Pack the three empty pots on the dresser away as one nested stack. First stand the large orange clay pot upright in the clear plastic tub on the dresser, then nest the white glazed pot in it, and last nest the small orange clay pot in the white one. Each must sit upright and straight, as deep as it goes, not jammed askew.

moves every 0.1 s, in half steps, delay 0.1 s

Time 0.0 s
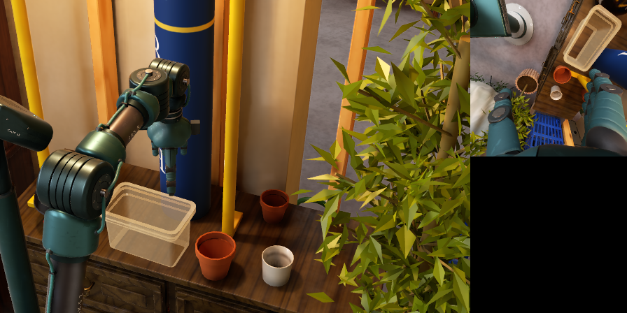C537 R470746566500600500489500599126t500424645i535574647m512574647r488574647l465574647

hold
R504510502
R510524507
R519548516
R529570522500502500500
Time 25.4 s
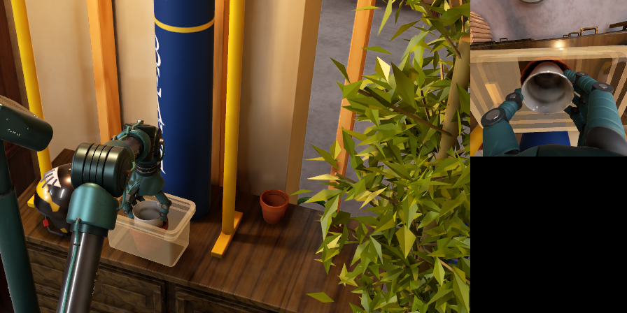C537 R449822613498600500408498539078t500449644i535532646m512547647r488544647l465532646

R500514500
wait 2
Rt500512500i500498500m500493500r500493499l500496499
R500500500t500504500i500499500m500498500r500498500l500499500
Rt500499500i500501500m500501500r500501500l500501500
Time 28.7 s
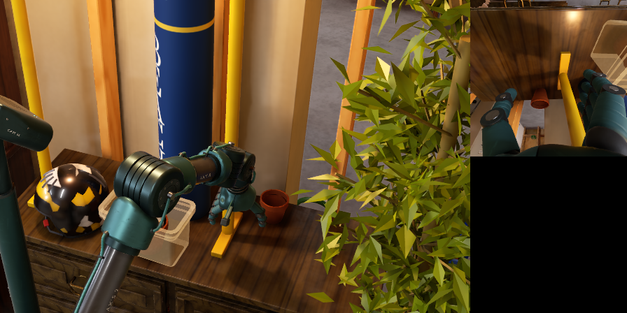C537 R516809596507595530405497531113t500433644i535564647m512565647r488565647l465564647

R604528538519496493500
R588530561517496492500
R571530580517496492500
R549530598517494492500
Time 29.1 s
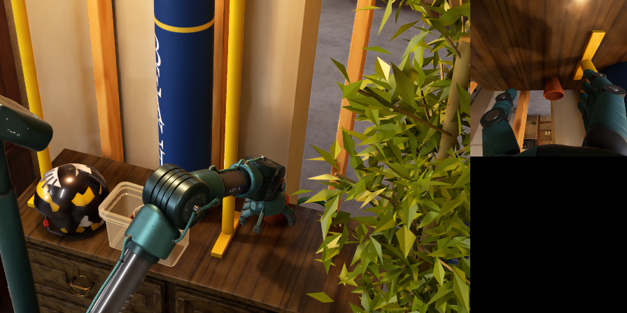C537 R536815605510591541404498527113t500433644i535564647m512565647r488565647l465564647

R535530605516496494500
R518526612516496494500
R508526614516498494500
R498522612513498495500
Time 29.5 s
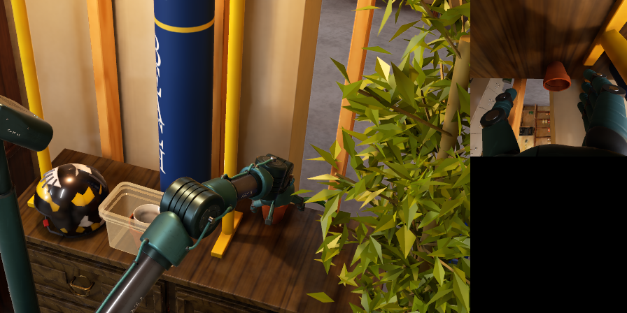C537 R543821627512585551403499524113t500433644i535564647m512565647r488565647l465564647

R497522607511498496500
R495516586508498497500
R497512558507498499500
R496504531
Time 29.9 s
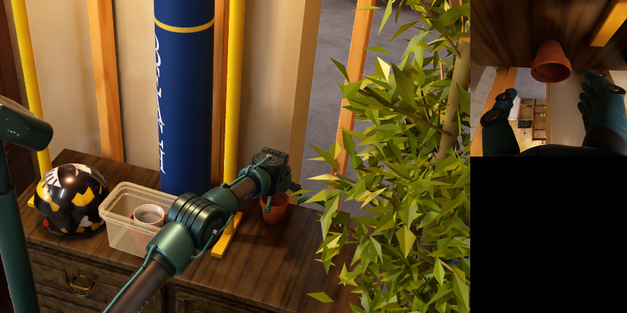C537 R542824646513582556403500523113t500433644i535564647m512565647r488565647l465564647

R499502513503500499500
hold
hold
hold
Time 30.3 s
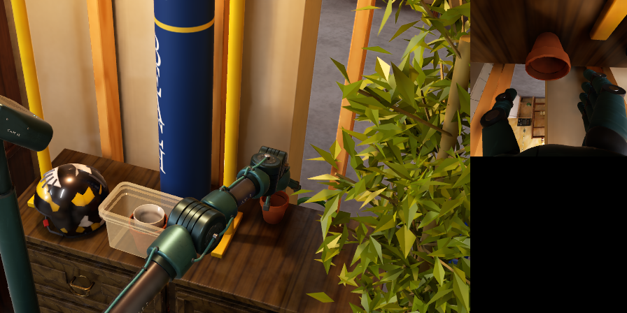C537 R542825649513581557403500523113t500433644i535564647m512565647r488565647l465564647

R500514500t500503500i500499500m500497500r500498500l500499500
R500528500t500505500i500496500m500495500r500496500l500497500
R500548500m500495500r500496500
R501556498t500503500i500496500m500495500r500496500l500497500
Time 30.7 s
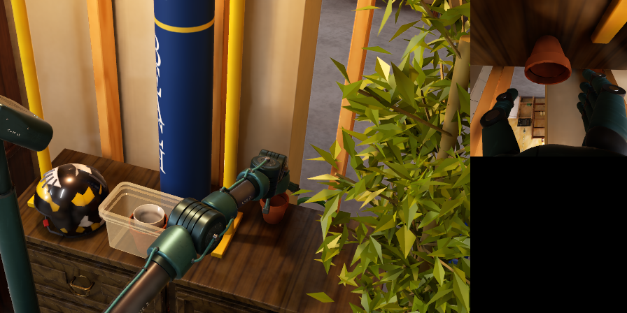C537 R542828649513581557403500523107t500436644i535562647m512561647r488562647l465563647

R500556500t500502500i500496500r500496500l500497500
R500544500t500502500l500497500
R500536500t500503500r500498500l500497500
R500526500t500501500i500501500m500499500r500500499l500501500
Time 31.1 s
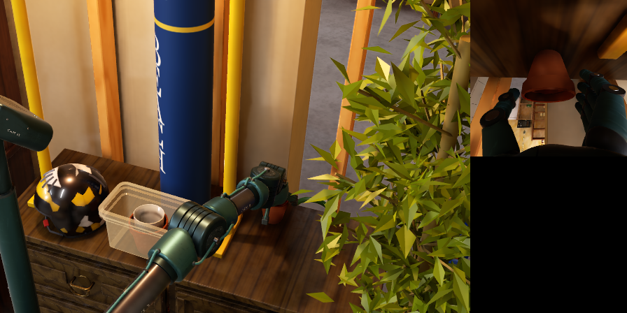C537 R542839648513581557403500523100t500439645i535558647m512557647r488558647l465559647

R500514500t500505501i500498500m500497500r500498500l500499500
R500504500t500501500i500499500m500499500r500499500
Rt500503500m500499500r500498500l500499500
Rt500507500i500498500m500498500r500497500l500498500
Rt500500499i500500499m500501500r500501500
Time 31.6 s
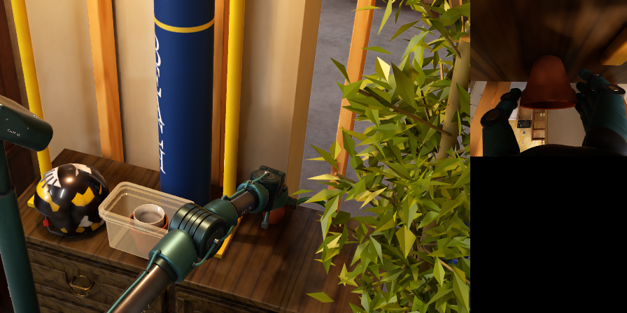C537 R542841649513581557403500523095t500442645i535557647m512556647r488556647l465558647

R500500500t500502499i500497499m500498500r500498500l500495499
R500502500t500504500i500494500m500495500r500494500l500493500
Rt500508500i500491500m500491500r500491500l500491500
R500502500t500509500i500489500m500489500r500489500l500489500
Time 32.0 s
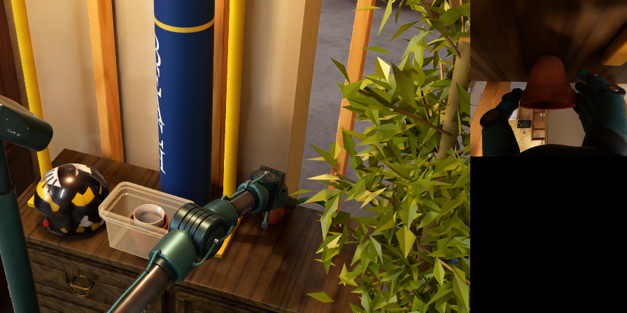C537 R542841649513581557403500523091t500445644i535553646m512554646r488553647l465553647

Rt500508500i500489500m500489500r500489500l500489500
Rt500495500i500489500m500489500r500500501l500489500
Ri500489500m500488500l500489500
Ri500488500m500501500l500488500
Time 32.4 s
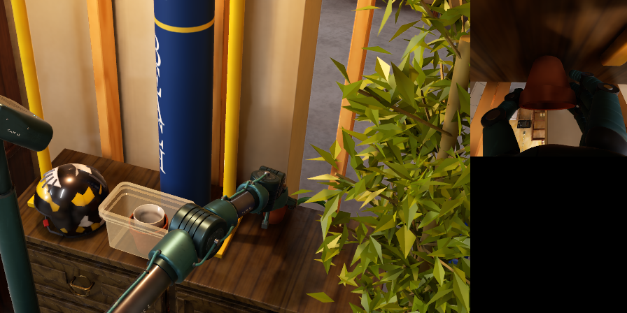C537 R542842649513581557403500523080t500446645i535539646m512540647r488549647l465539647

Ri500488500m500502500r500501499l500488500
Rt500510500i500501500m500499500r500500499l500501500
Rt500517500i500503500m500495500r500497500l500502499
Rt500521499i500502499m500493499r500495500l500500498
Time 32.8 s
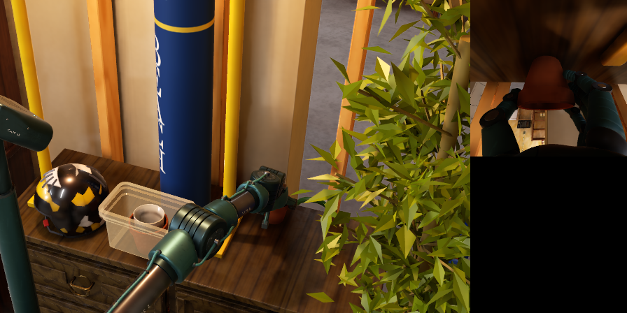C537 R542842649513581557403500523081t500445644i535532647m512540647r488549647l465534647

R500494500t500516500i500496499m500493499l500495499
R500484500t500514500i500493499m500489499r500493500l500491499
R500470500
R500462500i500495499r500492500
